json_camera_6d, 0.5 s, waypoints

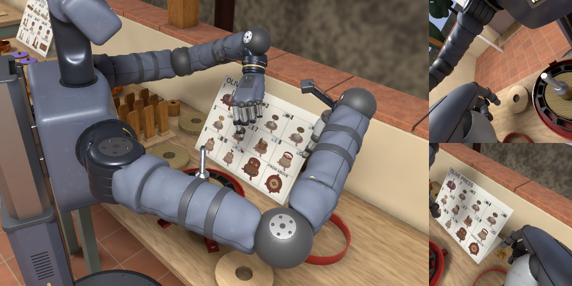R 239 3 946, -35 68 64, 43 -49 76, 48, tips 15 4 124, 15 90 126, 6 44 74, -10 41 66, -22 39 59. L 86 -44 1003, 17 87 47, 42 -49 76, 49, tips 15 -3 125, 15 -90 126, 6 -44 74, -10 -40 66, -21 -39 59. Base. Camera 833, 4 -83 -56
{"right": {"position": [0.239, 0.003, 0.946], "rotation": [-0.832, -0.542, 0.120, 0.427, -0.487, 0.762], "gripper": 0.048, "thumb": [0.015, 0.004, 0.124], "index": [0.015, 0.090, 0.126], "middle": [0.006, 0.044, 0.074], "ring": [-0.010, 0.041, 0.066], "little": [-0.022, 0.039, 0.059]}, "left": {"position": [0.086, -0.044, 1.003], "rotation": [-0.890, -0.068, 0.451, 0.423, -0.491, 0.761], "gripper": 0.049, "thumb": [0.015, -0.003, 0.125], "index": [0.015, -0.090, 0.126], "middle": [0.006, -0.044, 0.074], "ring": [-0.010, -0.040, 0.066], "little": [-0.021, -0.039, 0.059]}, "base": [0.000, 0.000, 0.000]}

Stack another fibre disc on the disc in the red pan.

{"right": {"position": [0.236, 0.000, 0.946], "rotation": [-0.833, -0.539, 0.123, 0.428, -0.488, 0.761], "gripper": 0.048, "thumb": [0.015, 0.004, 0.124], "index": [0.015, 0.090, 0.126], "middle": [0.006, 0.043, 0.074], "ring": [-0.010, 0.040, 0.066], "little": [-0.022, 0.039, 0.059]}, "left": {"position": [0.083, -0.046, 1.004], "rotation": [-0.889, -0.064, 0.453, 0.423, -0.492, 0.761], "gripper": 0.049, "thumb": [0.015, -0.004, 0.125], "index": [0.015, -0.089, 0.126], "middle": [0.006, -0.044, 0.074], "ring": [-0.010, -0.040, 0.066], "little": [-0.021, -0.039, 0.059]}, "base": [-0.005, 0.000, 0.130]}
